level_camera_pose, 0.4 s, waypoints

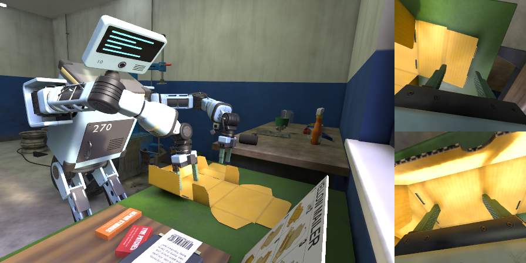R -21 359 817, 18 98 -12, 58 0 82, 100. L 155 327 1037, -9 99 -12, 57 15 81, 64. Base. Camera 375, 1 18 98, 100 -5 0
R495590454518598488558500582100 L539582509491599488557515581064 B500500500

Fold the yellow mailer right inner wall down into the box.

R494593454517598489558499582100 L539588509491599488557515581064
